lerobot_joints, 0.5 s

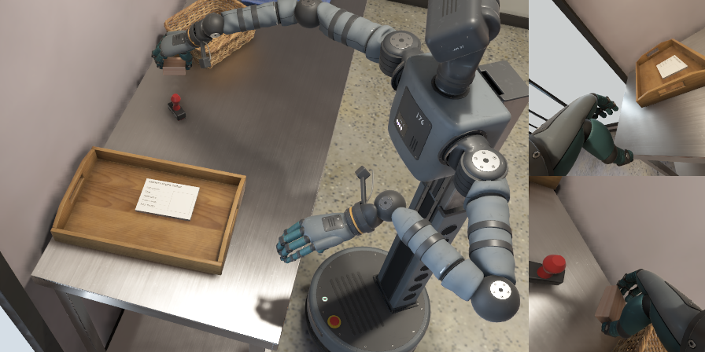R joints 81 63 -97 49 72 -35 11, 543 -573 73, 1 -30 -95, 96 -27 9, 60, tips 16 6 125, 21 81 125, 4 82 125, -12 72 121, -28 77 109. L joints 84 70 -91 144 30 -69 76, 420 150 158, 31 -4 -95, -94 16 -31, 80, tips 15 0 124, 21 -94 126, 4 -94 125, -13 -94 122, -28 -95 107. Torso joints 797. Camera 749 701 1252, -23 -55 -80, -95 31 5
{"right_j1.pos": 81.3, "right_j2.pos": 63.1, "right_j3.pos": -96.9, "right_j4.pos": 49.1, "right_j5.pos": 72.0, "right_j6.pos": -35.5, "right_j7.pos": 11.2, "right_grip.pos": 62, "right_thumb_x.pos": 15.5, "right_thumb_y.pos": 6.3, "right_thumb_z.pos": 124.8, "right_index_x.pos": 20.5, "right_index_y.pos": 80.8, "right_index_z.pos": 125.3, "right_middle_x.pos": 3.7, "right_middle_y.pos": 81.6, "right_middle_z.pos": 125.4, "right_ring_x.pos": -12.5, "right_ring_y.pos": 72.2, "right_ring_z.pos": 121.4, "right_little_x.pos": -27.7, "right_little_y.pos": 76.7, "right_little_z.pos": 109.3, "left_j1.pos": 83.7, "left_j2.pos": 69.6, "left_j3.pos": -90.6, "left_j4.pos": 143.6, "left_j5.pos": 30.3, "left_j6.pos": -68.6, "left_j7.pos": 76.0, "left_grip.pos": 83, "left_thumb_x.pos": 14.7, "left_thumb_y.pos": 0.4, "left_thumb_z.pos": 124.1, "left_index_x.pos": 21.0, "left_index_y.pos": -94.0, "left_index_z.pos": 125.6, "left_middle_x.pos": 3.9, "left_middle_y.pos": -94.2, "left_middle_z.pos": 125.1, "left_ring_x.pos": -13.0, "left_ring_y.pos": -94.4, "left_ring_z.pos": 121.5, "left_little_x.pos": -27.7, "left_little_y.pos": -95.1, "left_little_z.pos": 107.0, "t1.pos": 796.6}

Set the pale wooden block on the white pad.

{"right_j1.pos": 90.2, "right_j2.pos": 67.4, "right_j3.pos": -99.0, "right_j4.pos": 70.9, "right_j5.pos": 65.8, "right_j6.pos": -40.2, "right_j7.pos": 11.6, "right_grip.pos": 47, "right_thumb_x.pos": 16.2, "right_thumb_y.pos": 28.5, "right_thumb_z.pos": 123.3, "right_index_x.pos": 20.6, "right_index_y.pos": 66.7, "right_index_z.pos": 123.4, "right_middle_x.pos": 4.0, "right_middle_y.pos": 73.2, "right_middle_z.pos": 124.2, "right_ring_x.pos": -12.5, "right_ring_y.pos": 71.9, "right_ring_z.pos": 121.4, "right_little_x.pos": -27.5, "right_little_y.pos": 77.0, "right_little_z.pos": 109.3, "left_j1.pos": 83.5, "left_j2.pos": 69.5, "left_j3.pos": -90.7, "left_j4.pos": 143.6, "left_j5.pos": 30.1, "left_j6.pos": -68.5, "left_j7.pos": 76.1, "left_grip.pos": 83, "left_thumb_x.pos": 14.8, "left_thumb_y.pos": 0.3, "left_thumb_z.pos": 124.1, "left_index_x.pos": 21.0, "left_index_y.pos": -94.2, "left_index_z.pos": 125.6, "left_middle_x.pos": 3.9, "left_middle_y.pos": -94.4, "left_middle_z.pos": 125.1, "left_ring_x.pos": -13.0, "left_ring_y.pos": -94.6, "left_ring_z.pos": 121.5, "left_little_x.pos": -27.7, "left_little_y.pos": -95.4, "left_little_z.pos": 106.8, "t1.pos": 797.2}
